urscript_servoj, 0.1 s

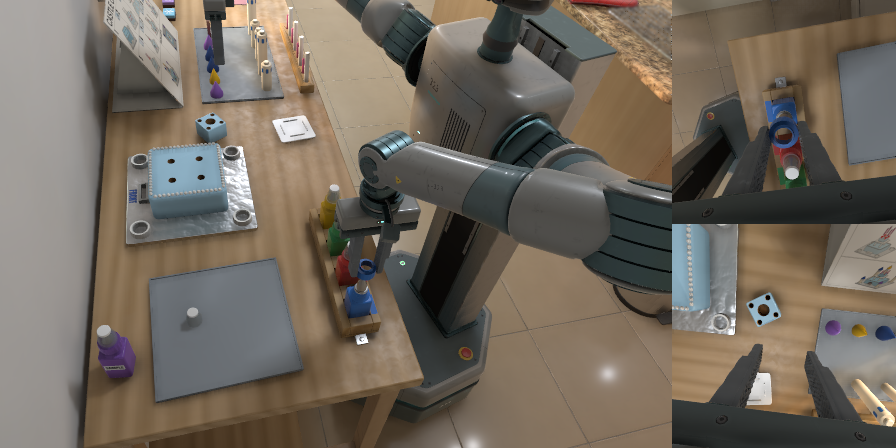R joints 124 79 -104 112 -77 105 -130, 458 -498 1067, 0 0 -100, -26 -96 0, 56. L joints 137 41 -126 135 114 -67 154, 416 202 1026, 0 1 -100, 97 -23 0, 37. Torso joints 660. Base. Camera 768 632 1767, -35 -55 -75, -89 45 9
servoj([2.1649, 1.3745, -1.8207, 1.9609, -1.3400, 1.8310, -2.2724]) # right
rq_move(143) # right
servoj([2.3857, 0.7186, -2.2028, 2.3589, 1.9882, -1.1637, 2.6932]) # left
rq_move(182) # left
set_torso([0.660])
set_base([0.000, 0.000, 0.0000])

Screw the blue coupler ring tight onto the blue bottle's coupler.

servoj([2.3744, 0.7161, -2.2091, 2.3647, 1.9703, -1.1526, 2.7025]) # left
rq_move(254) # left
set_base([0.000, 0.000, 0.0001])
